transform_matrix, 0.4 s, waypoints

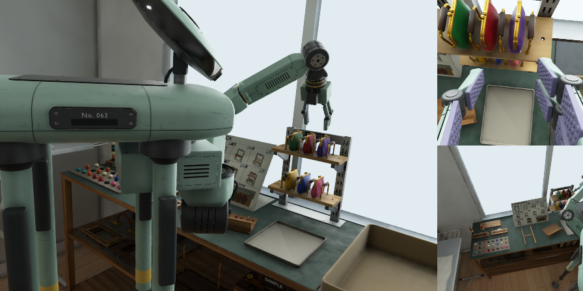R 693 229 1197, 40 33 -85, 61 -79 -3, 59. Base. Camera -20 -711 1354, 35 91 -23, 94 -35 6
matrix: 0.687 0.607 0.400 0.693 0.508 -0.794 0.333 0.229 0.520 -0.026 -0.854 1.197; gripper: 0.059
base: 0.000 0.000 0.000

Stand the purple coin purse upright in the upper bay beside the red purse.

matrix: 0.667 0.614 0.422 0.677 0.503 -0.789 0.353 0.219 0.550 -0.023 -0.835 1.200; gripper: 0.060
